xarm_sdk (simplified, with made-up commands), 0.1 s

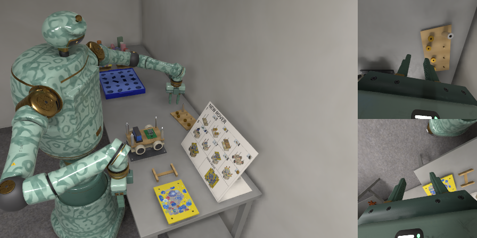R 377 -366 223, 1 0 -100, -26 97 0, 62. L 456 423 131, -6 -3 -100, 97 24 -7, 34. Base. Camera 605 -930 1008, -6 80 -59, 99 12 6
right.set_servo_cartesian([376.9, -365.7, 222.8, 180.0, 0.5, -165.1])
right.set_gripper_position(480)
left.set_servo_cartesian([456.1, 422.9, 130.8, -176.3, 1.1, 104.3])
left.set_gripper_position(263)
base.move(0.0, 0.0, 0.0)

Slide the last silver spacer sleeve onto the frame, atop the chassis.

right.set_servo_cartesian([377.2, -365.9, 222.7, 180.0, 0.5, -165.1])
left.set_servo_cartesian([488.2, 468.8, 116.4, -178.6, 0.4, 117.9])
base.move(0.1, 0.0, 0.0)
